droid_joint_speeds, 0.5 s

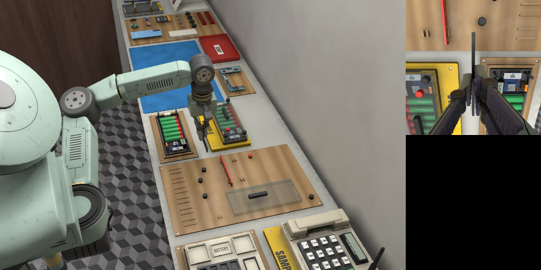R joints -85 109 79 93 70 99 86, 646 295 918, 0 0 -100, -99 13 0, 3. Torso joints 552. Base. Camera 286 -618 1783, 28 69 -67, 93 -37 0

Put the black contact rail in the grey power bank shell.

[-0.38, -0.09, -0.01, -0.19, 0.13, 0.07, 0.58, 1.00, 0.000, 0.000, 0.000, 0.000]
